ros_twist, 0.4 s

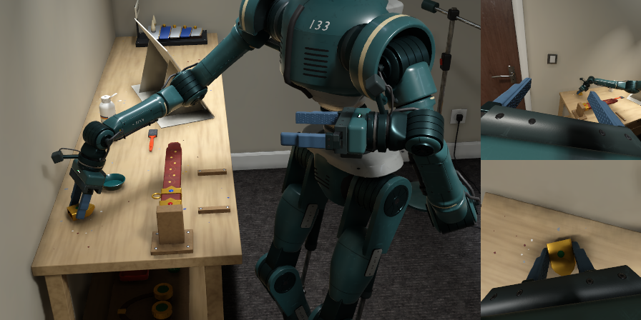R 601 -309 21, 41 0 -91, 0 -100 0, 43. L 367 309 436, 67 -74 -7, -74 -66 -13, 110. Base. Camera 942 1067 890, -46 -75 -48, -85 53 -2

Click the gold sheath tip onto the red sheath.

right_twist: {linear: {x: -0.159, y: -0.066, z: 0.101}, angular: {x: -0.01, y: -0.01, z: 0.43}}
right_gripper: {position: 0.033}
left_twist: {linear: {x: 0.000, y: 0.000, z: 0.000}, angular: {x: 0.00, y: 0.00, z: 0.00}}
left_gripper: {position: 0.110}
cmd_vel: {linear: {x: 0.000, y: 0.000}, angular: {z: 0.000}}
